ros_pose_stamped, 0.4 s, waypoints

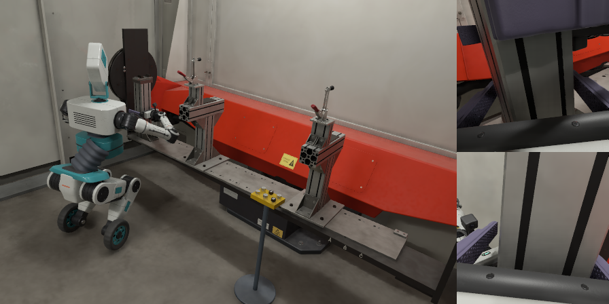R 547 82 226, 15 99 1, 99 -15 1, 128. L 569 9 135, 70 -71 -2, -71 -70 -1, 128. Base. Camera -1538 -1502 1043, 85 33 -41, 39 -92 7
right_pose: {position: {x: 0.5467, y: 0.0821, z: 0.2264}, orientation: {x: -0.531, y: -0.459, z: -0.543, w: 0.461}}
right_gripper: {position: 0.1280}
left_pose: {position: {x: 0.5694, y: 0.0095, z: 0.1349}, orientation: {x: 0.656, y: -0.279, z: 0.648, w: 0.268}}
left_gripper: {position: 0.1280}
base: {forward: 0.0000, left: 0.0000, turn_left: 0.000}

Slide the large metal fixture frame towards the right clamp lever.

right_pose: {position: {x: 0.5165, y: 0.0915, z: 0.2304}, orientation: {x: -0.512, y: -0.479, z: -0.536, w: 0.470}}
left_pose: {position: {x: 0.5412, y: -0.0098, z: 0.1388}, orientation: {x: 0.644, y: -0.302, z: 0.645, w: 0.280}}
base: {forward: -0.0001, left: 0.0000, turn_left: 0.000}
